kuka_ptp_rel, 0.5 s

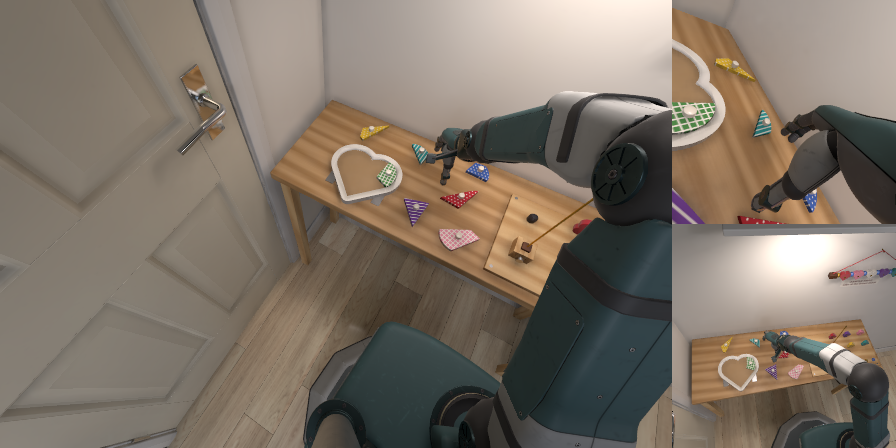R joints -29 28 111 3 -3, 550 289 74, 3 -2 -100, 85 52 2, 88, tips 15 -4 124, 24 98 126, 7 98 126. Torso joints 487. Camera -8 211 689, 37 28 -89, 59 -80 0

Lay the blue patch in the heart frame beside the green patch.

PTP_REL {A1 5.90, A2 0.85, A3 -1.48, A4 0.81, A5 1.43}
GRIP(87.2)
